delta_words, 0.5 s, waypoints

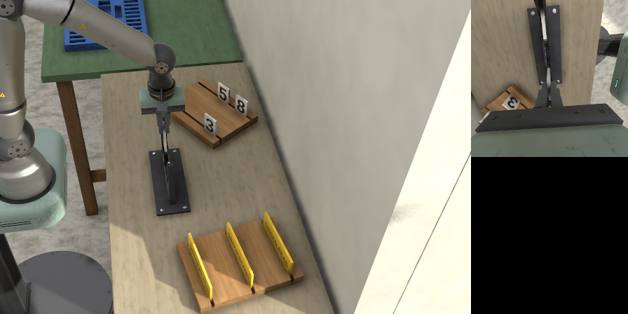R -147 1022 1108, -1 100 0, -98 -1 -19, 5. Camera 1170, 3 71 70, 100 -4 0

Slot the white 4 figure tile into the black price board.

R down 45 near 1 tipaway 0 close 5
